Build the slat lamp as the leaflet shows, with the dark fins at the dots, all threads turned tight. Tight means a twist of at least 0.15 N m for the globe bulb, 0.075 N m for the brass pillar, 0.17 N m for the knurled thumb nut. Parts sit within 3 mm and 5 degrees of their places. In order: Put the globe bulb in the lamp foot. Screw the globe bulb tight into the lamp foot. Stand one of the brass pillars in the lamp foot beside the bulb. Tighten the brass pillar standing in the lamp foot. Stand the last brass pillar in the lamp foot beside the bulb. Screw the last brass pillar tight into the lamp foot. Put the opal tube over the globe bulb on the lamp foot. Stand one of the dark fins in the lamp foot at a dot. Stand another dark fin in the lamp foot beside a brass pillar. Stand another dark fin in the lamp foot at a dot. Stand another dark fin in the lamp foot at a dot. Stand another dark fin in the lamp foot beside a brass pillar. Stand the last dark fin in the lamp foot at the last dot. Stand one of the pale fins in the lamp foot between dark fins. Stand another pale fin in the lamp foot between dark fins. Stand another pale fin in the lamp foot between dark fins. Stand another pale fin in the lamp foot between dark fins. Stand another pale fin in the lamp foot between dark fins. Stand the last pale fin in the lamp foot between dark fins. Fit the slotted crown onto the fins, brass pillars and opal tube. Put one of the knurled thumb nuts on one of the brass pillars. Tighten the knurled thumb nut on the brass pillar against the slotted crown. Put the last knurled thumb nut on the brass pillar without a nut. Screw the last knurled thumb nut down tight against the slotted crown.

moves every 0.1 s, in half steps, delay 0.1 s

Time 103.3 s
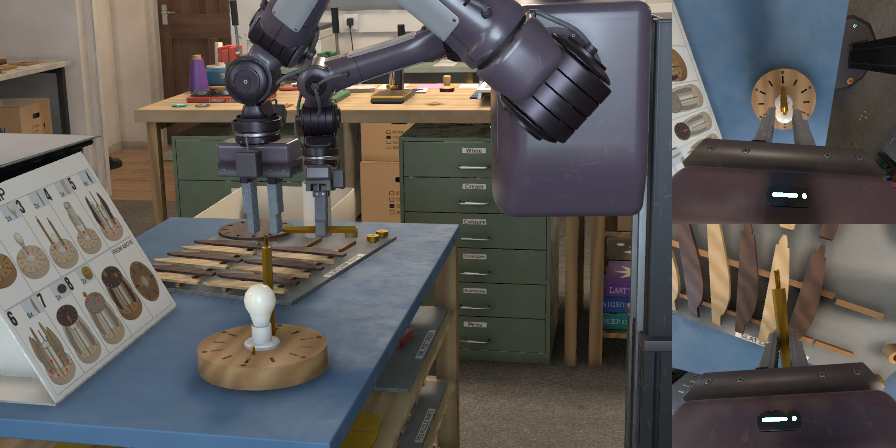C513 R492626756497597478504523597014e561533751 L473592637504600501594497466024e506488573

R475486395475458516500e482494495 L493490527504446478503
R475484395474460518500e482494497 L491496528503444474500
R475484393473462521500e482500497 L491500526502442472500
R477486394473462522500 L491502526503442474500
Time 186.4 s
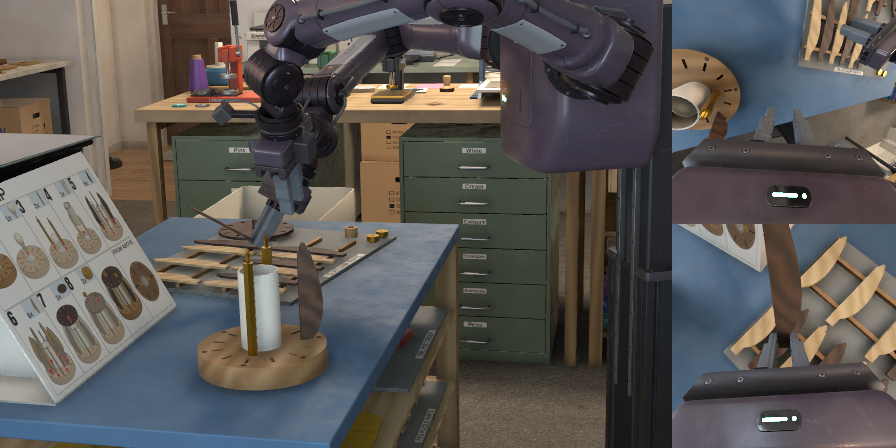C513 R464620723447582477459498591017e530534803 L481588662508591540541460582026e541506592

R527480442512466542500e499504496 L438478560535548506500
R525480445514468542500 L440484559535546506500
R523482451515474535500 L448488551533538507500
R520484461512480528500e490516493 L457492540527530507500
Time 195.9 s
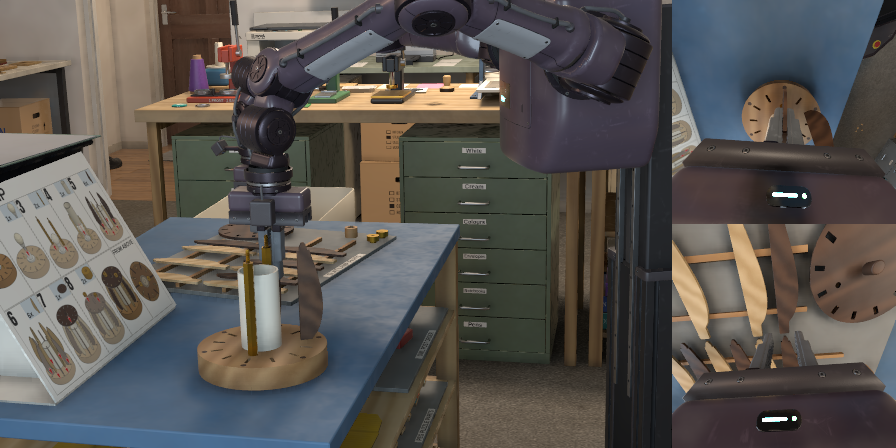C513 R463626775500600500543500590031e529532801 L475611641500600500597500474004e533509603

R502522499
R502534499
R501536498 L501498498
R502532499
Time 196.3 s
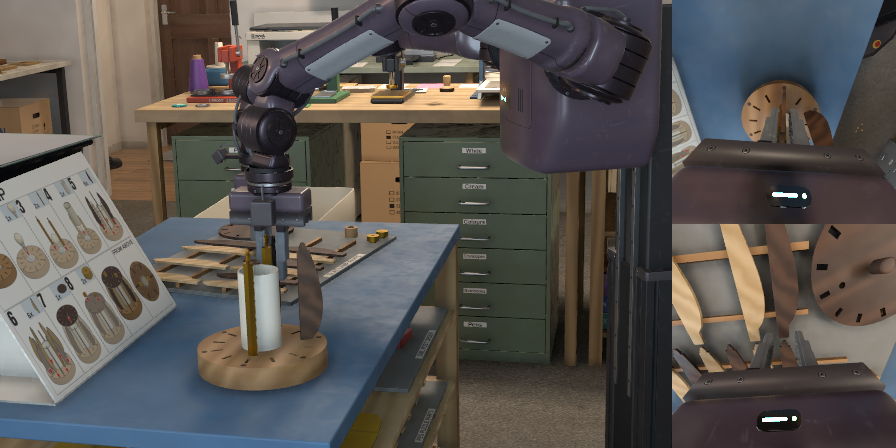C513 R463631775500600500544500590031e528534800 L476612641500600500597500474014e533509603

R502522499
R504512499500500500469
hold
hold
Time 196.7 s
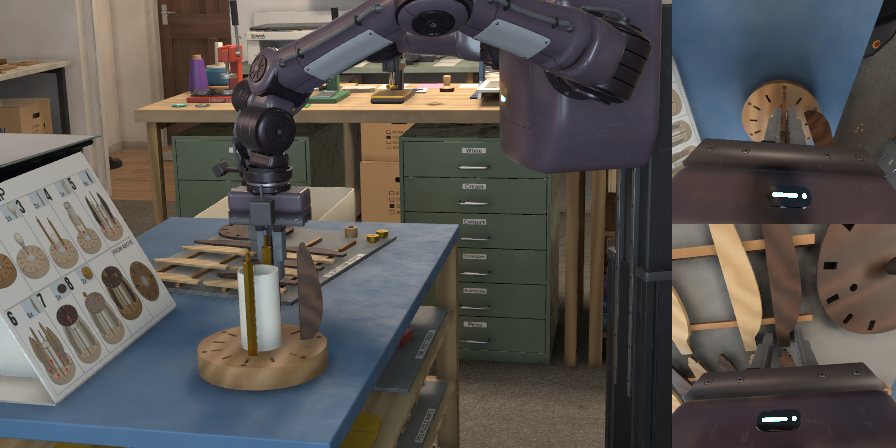C513 R463637776500600500544500590031e527536799 L475611641500600500597500474008e533509603

hold
hold
hold
hold
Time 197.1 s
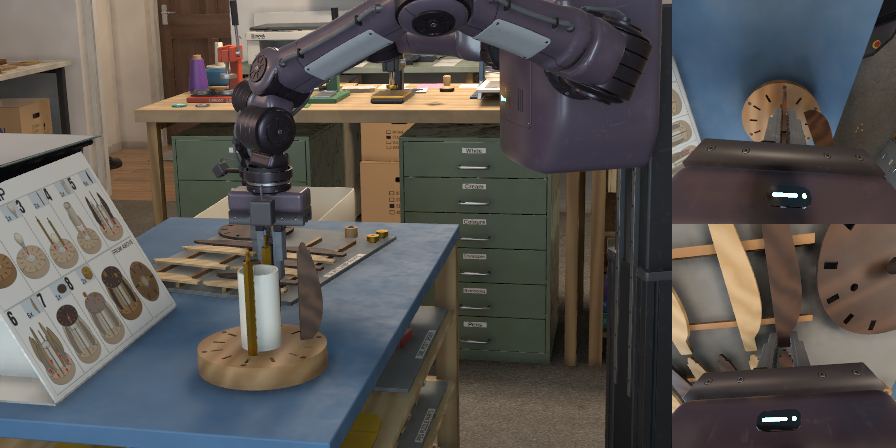C513 R463637775500600500544500590017e527536799 L475611641500600500597500474008e533509603

hold
hold
R501490498 L505496503
R501482498501500502500 L507492510
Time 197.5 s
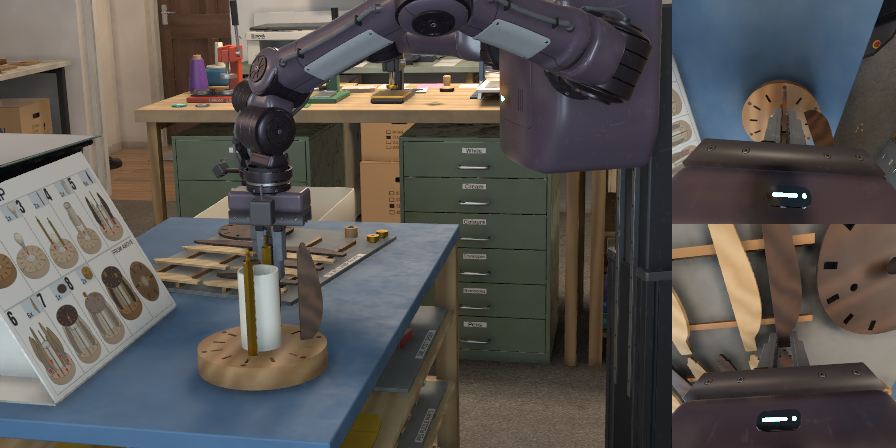C513 R463637776500600500544500590017e527536799 L475611641500600500597500474008e533509603

R503470491499496502500 L510484526
R505460480495488506500 L513476538
R507462460491472511500 L516474541
R509472439487458519500 L516474541502496499500
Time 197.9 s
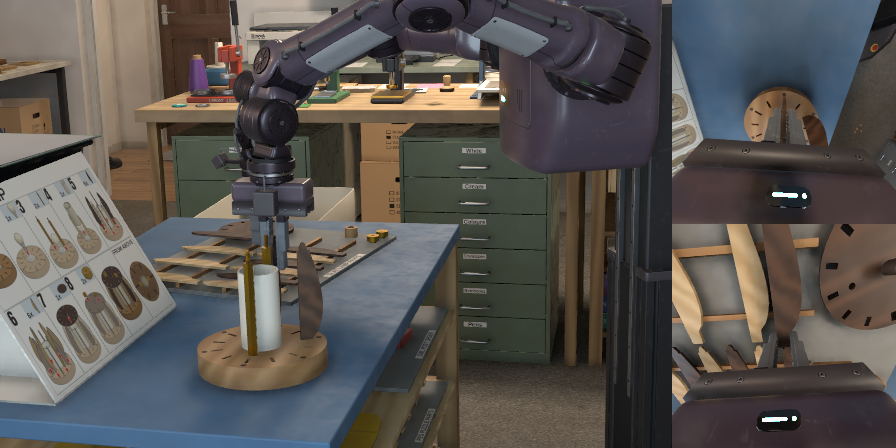C513 R463631773498600498540502592017e529534801 L477608647500600500597500474008e532508605

R509480424482448524500 L510476533505488496500
R509484416481444528500 L505478526508478493518
R509486412482442530500 L505476524511460488500
R509486412482442530500 L504470528516444483500
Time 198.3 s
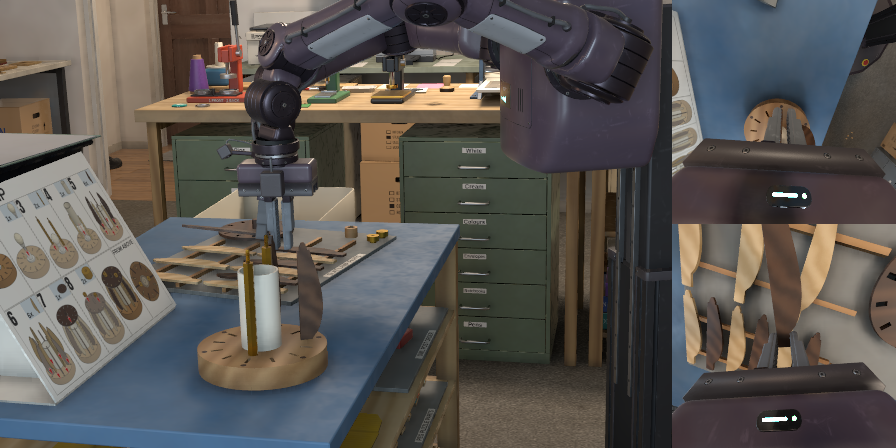C513 R464627758484597483502517598017e536534807 L479603655502600504599498483008e532507607

R512488413482442530500 L500466529519436480500
R514488414482442532500e510502507 L498466530520434477500
R516488414480440533500 L499468532520434477500
R516486414480440531500 L496468530520432477500
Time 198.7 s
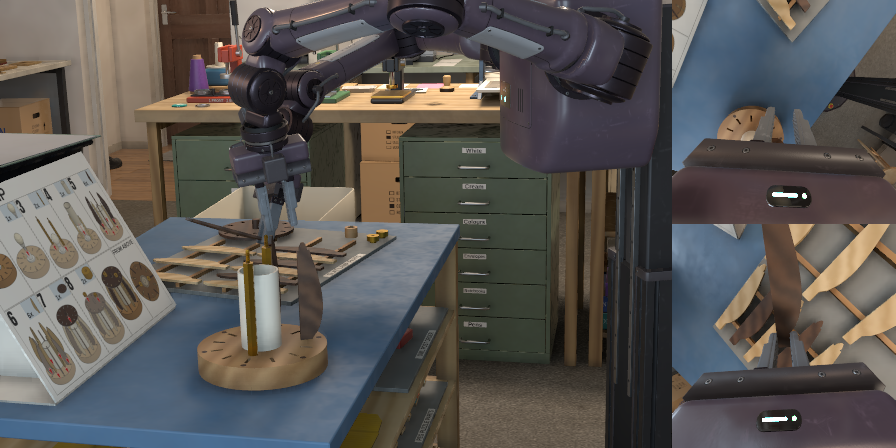C513 R467624739475589461454524585017e540536810 L478596662512597520594483529026e531511605

R518488413480442531500 L495468533520432475500
R520488413480442531500 L493470533517432474500
R521488417480442531500 L494472535517432474500
R520488419480446533500 L492476538517434474500
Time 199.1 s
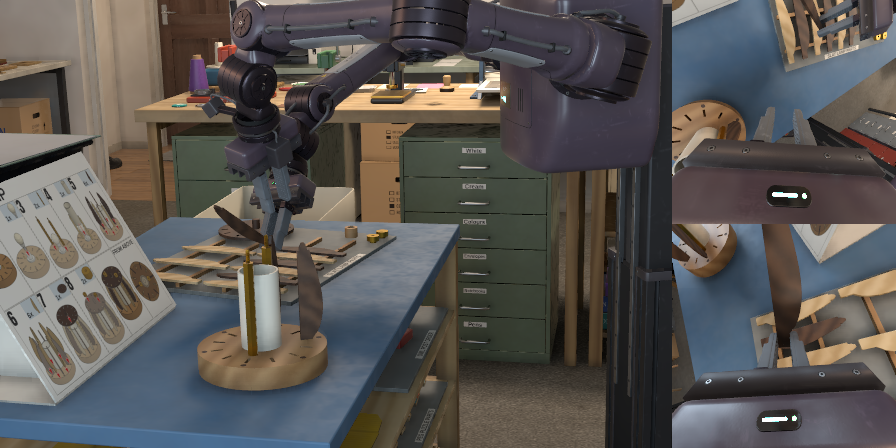C513 R470622720478575438417519552017e538538809 L476589669513590541563461567026e531518600

R518490428482452530500 L489480534517440474500
R517490443486462525500e468504476 L490484528516448477500
R512492463491476517500 L493490519510464485500
R506494479495488510500 L498494509506480492500
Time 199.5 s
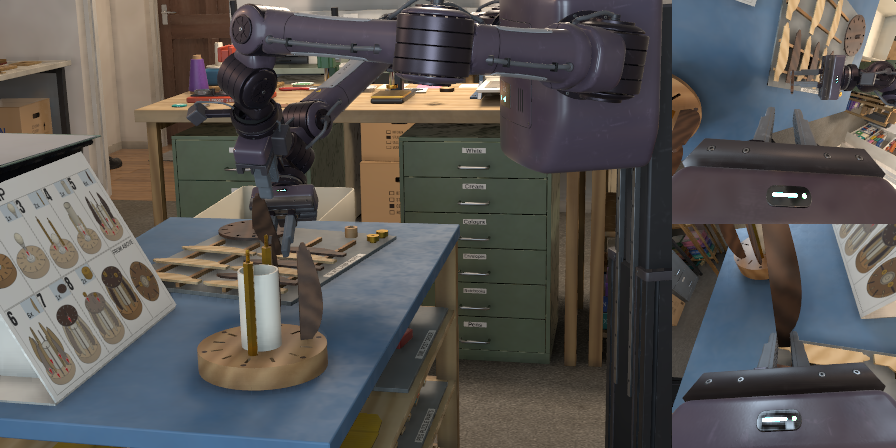C513 R474620704489562422401503516017e533540804 L474585677507582557518443580026e532526595

L501496504503490497500
R503498497500498500500
hold
hold
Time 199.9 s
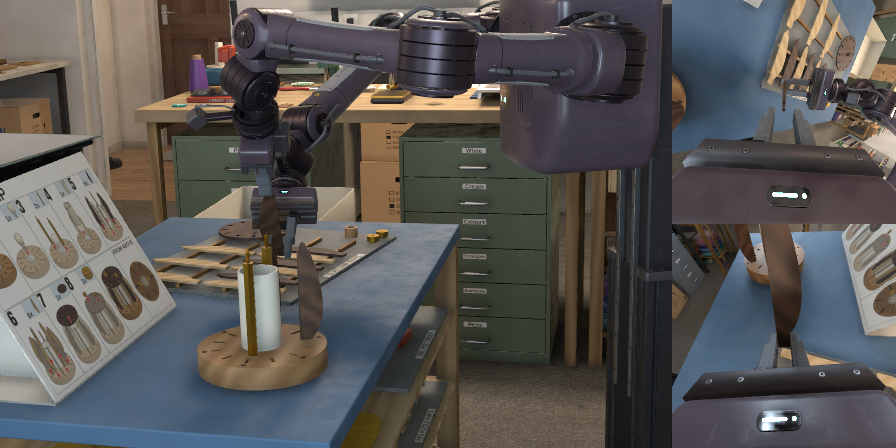C513 R475619702491560420401499510017e531540803 L473584678505580560508440580026e532528594

hold
hold
L505504503
L504510507
L505522515
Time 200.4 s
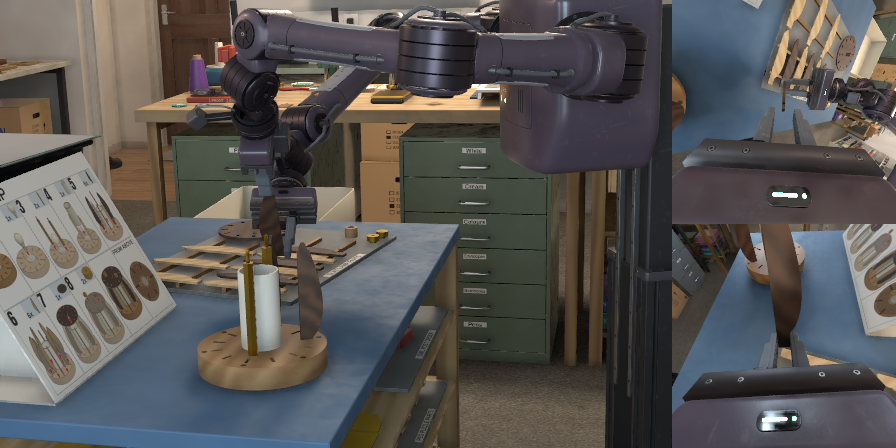C513 R475619702492560420401499510017e531540803 L473585679505580559508440580026e532529594

L505534524
L505544530
L505546532500500500500
L507542529
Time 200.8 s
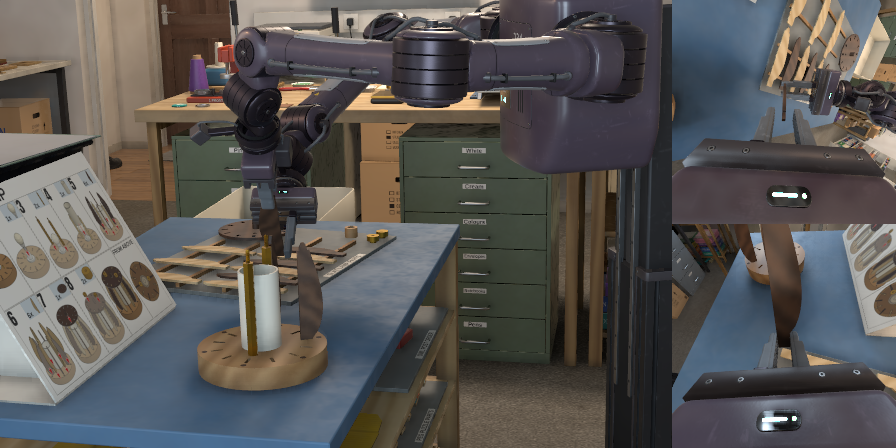C513 R475619702492560420401499510017e531540803 L473592684505580559508440580026e530532597

L505532526
L505520515500500500500
L504512507500500500474
hold
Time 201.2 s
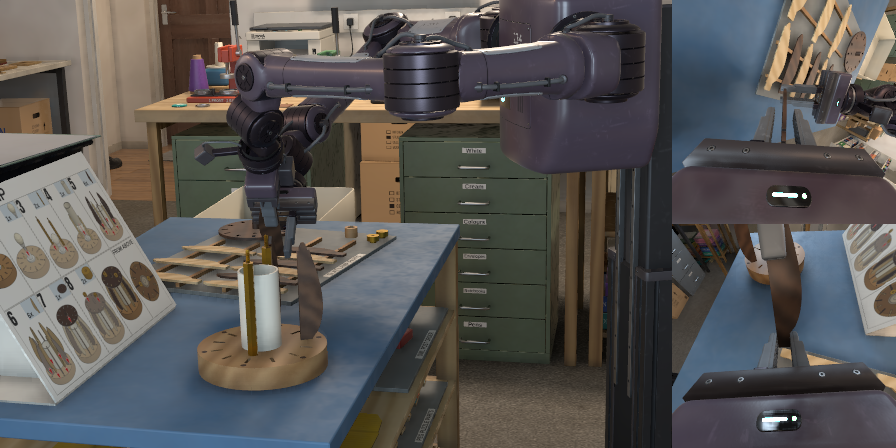C513 R475619702492560420401499510017e531540803 L474600690505580559508441580026e528536600

hold
hold
hold
hold
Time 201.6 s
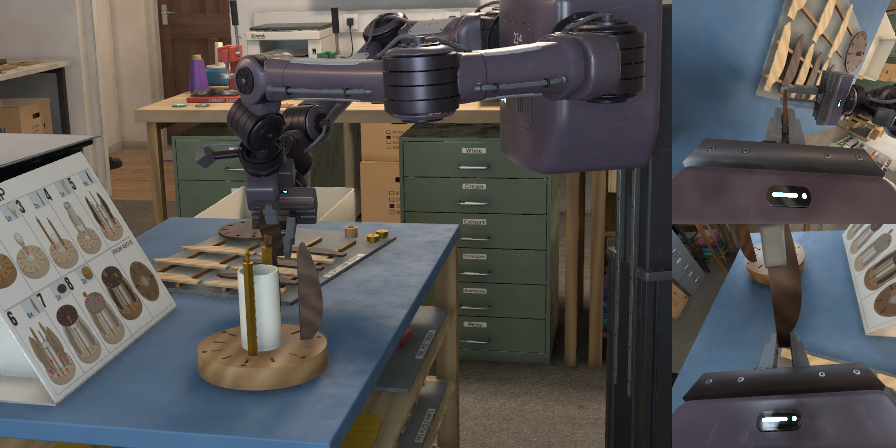C513 R475619702492560420401499510017e531540803 L474600690505580559508441580004e528537600

R502500499500500500514
hold
hold
hold
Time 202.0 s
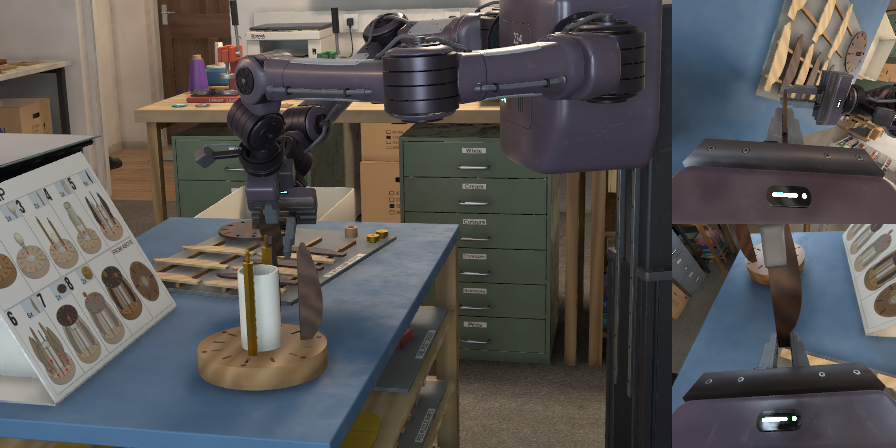C513 R475619702492559420401499510017e531540803 L474600690505580559508441580004e528537600

hold
hold
hold
R502494501
R504490507 L503498497
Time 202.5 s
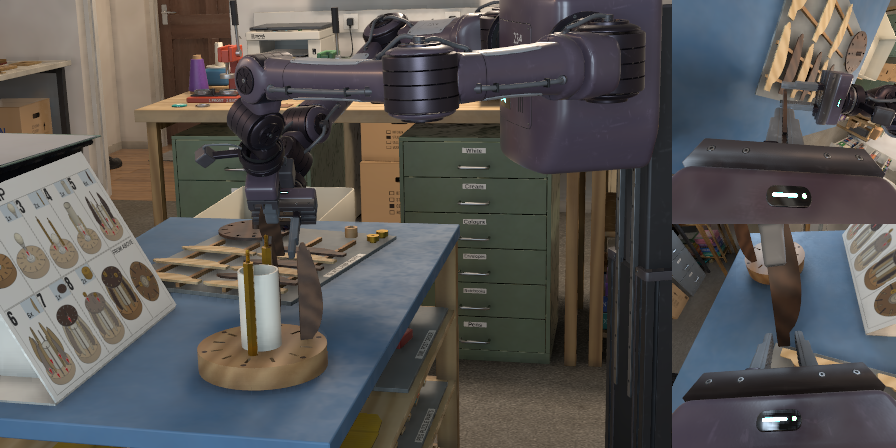C513 R475619702492560420401500510031e531540803 L474600690505580559508441580004e528537600

R505486515 L507496490497494497500
R507482523502502499500 L512490478493486492500e503486491
R507482525504508493500 L520482461491472484500
R506486521508512485500 L530478445487460479500
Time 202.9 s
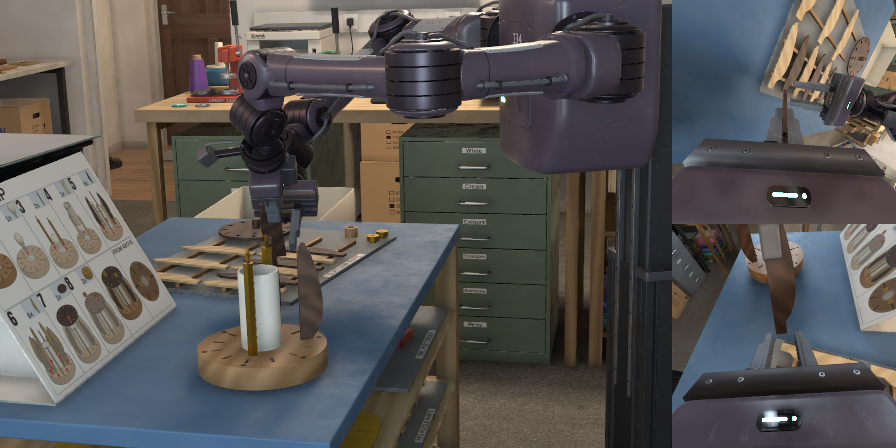C513 R475616706491560421401500512031e534539806 L475599687504582557499443582004e529535599

R506496513514520475500 L535478434484452475500
R506504507517528466500 L535478427481448472500
R507510504520534463500 L537482429483444472500e529480462
R507512502522536462500 L542490429484442473500e534472461
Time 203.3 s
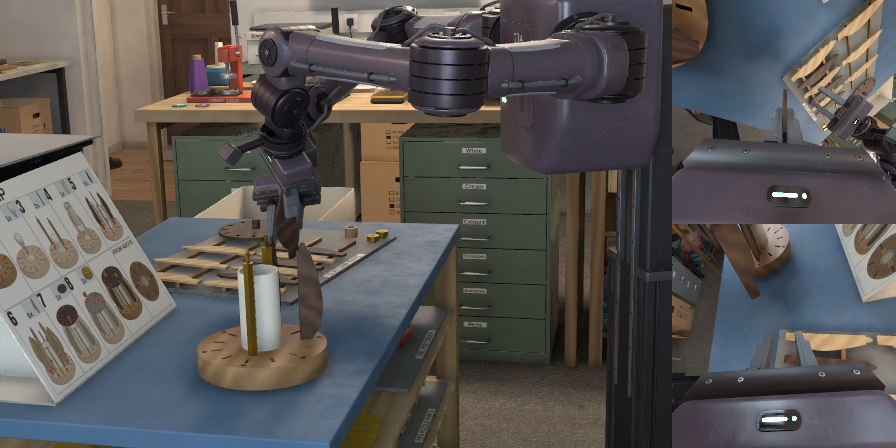C513 R476616709492570429407519530031e535537806 L482594672501588548457457580004e535534589

R507512502523538464500 L546494428484444475500e538470460
R506512505522540469500 L545496426486444475500e541464463
R507510504523542470500 L546500424487444477500e544472464
R507510504523542470500 L546500424487444479500e546476466
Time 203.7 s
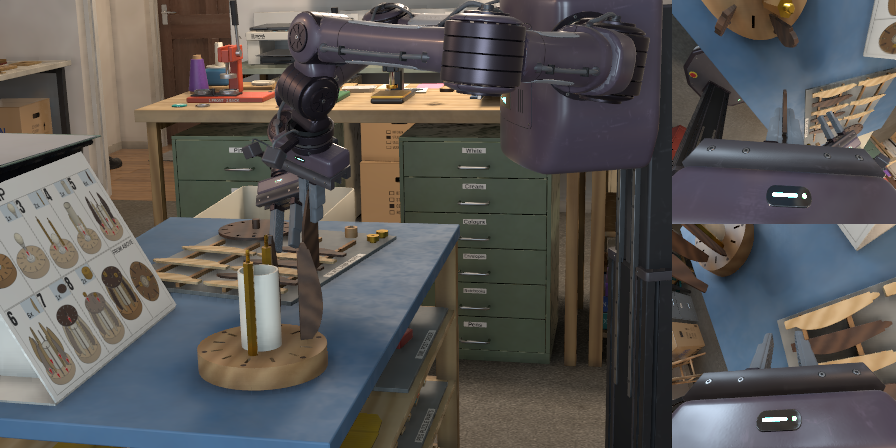C513 R477619710493583445428534560031e530535802 L492593656499593538420477555004e545527580

R505510503523544472500 L543502421488446481500e549472469
R506510505524546474500 L538504418486446481500e546472474
R507508504523546479500 L531504416485444484500e542472481
R506508505523548481500 L523504416485444484500e536468487
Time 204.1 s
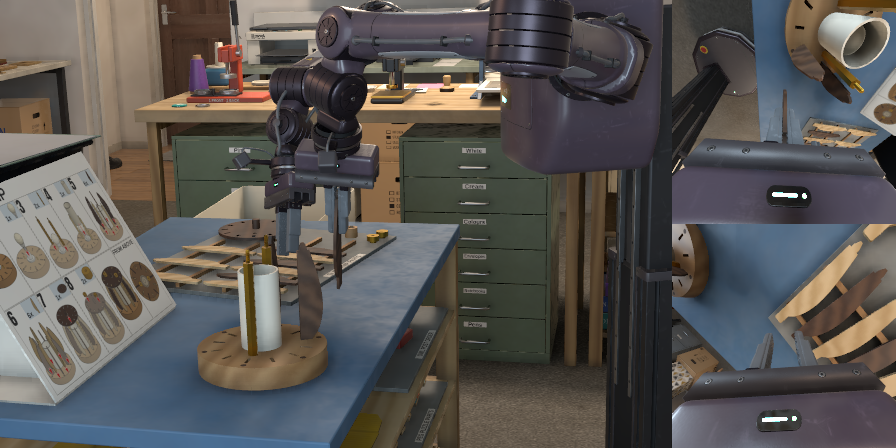C513 R478622711495593463460533586031e524533796 L501594638499596528402494518004e557521572

R506510507523550481500 L512508419483442486500e524472495
R506510507522550483500 L500512421482440489500e511480501
R506508507521550487500 L484516425482438489500e493490506
R506506507522550489500 L470518432481438491500e475496514
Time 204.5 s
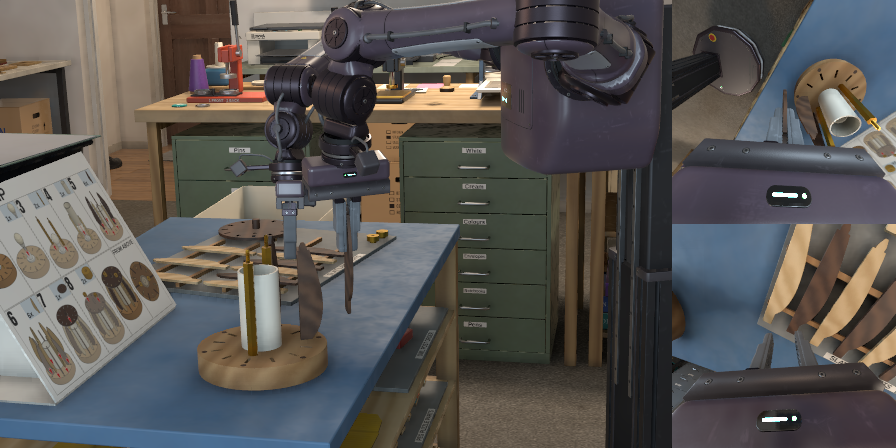C513 R479624712497598481500519598031e517532788 L502597620499599515404503472004e564516570

R506508505521550492500 L459520445482442495500e463498521
R507508504519548494500 L454522457484448496500
R506504505515536495500e482488459 L453518483487462498500
R505502503510524497500e487480469 L456514507492478500500
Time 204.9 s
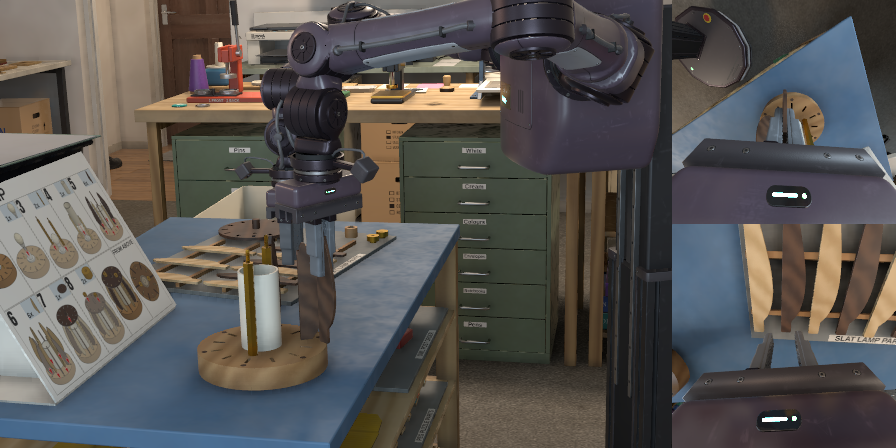C513 R480626713499600497536503593031e512533779 L492602608500600503424502435004e558515573

R503500503504514499500 L463510523496490501500
L469506530
R503500503500500500500 L480504525
L489502514
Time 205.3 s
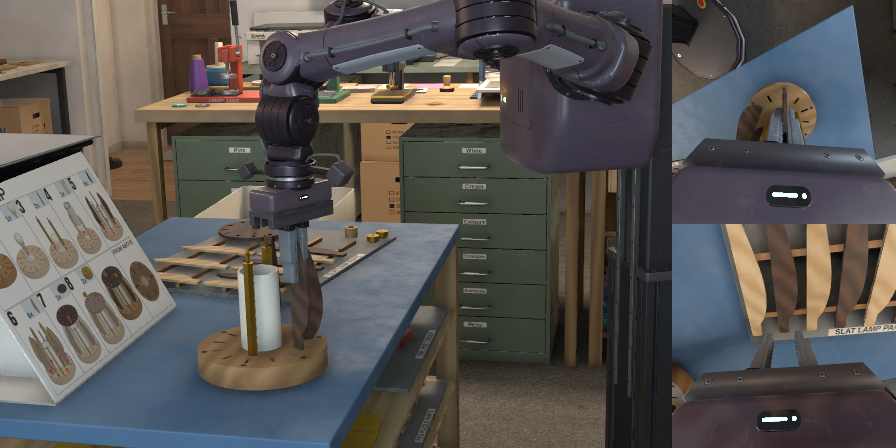C513 R480626714500600500544500590031e511530776 L484604613500600500429500429004e548515580

L497500505
hold
hold
hold
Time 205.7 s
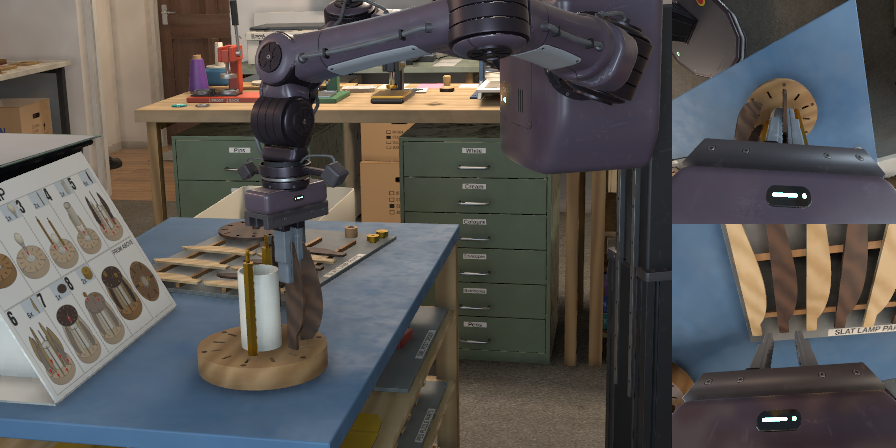C513 R480626714500600500544500590031e511530776 L483604614500600500429500429004e546516581

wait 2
L502498501
R501498502 L503498503
hold
L502498501
hold
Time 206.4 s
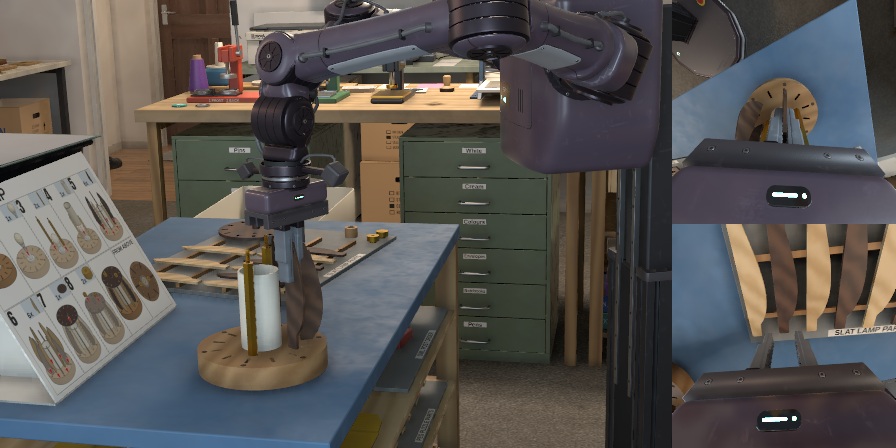C513 R480626714500600500544500590031e511530776 L483604614500600500429500430004e546516581

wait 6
L502498501500498500500
L502500501
L502504501
L502508501
L504508501
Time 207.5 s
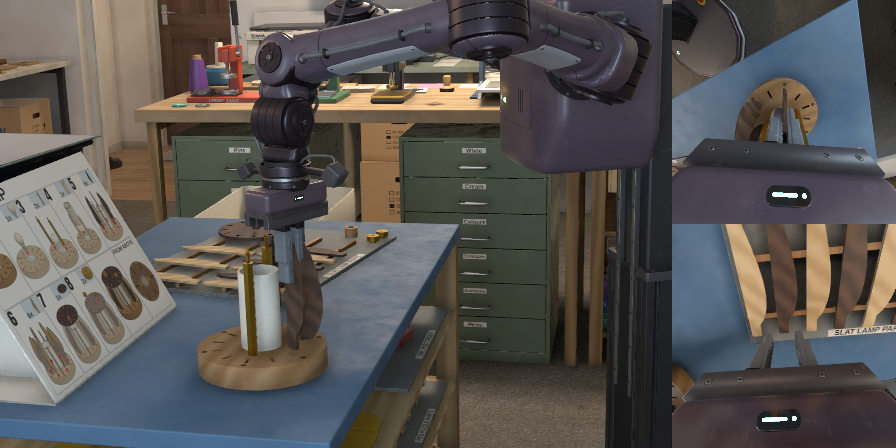C513 R480626714500600500544500590031e511530776 L483605614500600500430500429004e546516581

L504508501
L502510501
L502510501
L502510501
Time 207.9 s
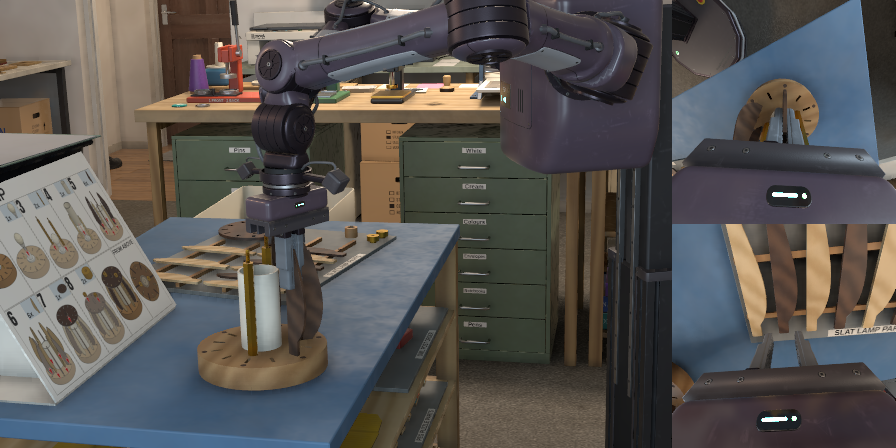C513 R480626714500600500544500590031e511530776 L483607614500600500430500429004e546517581

L502508501
L502508501
L502508501
L502510501
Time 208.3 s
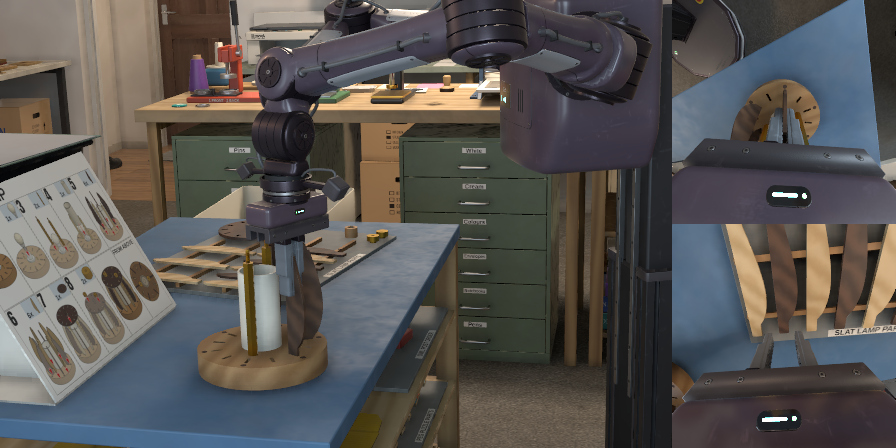C513 R480626714500600500544500590031e511530776 L483609614500600500430500429004e546518581

L502510501
L502506501
hold
hold
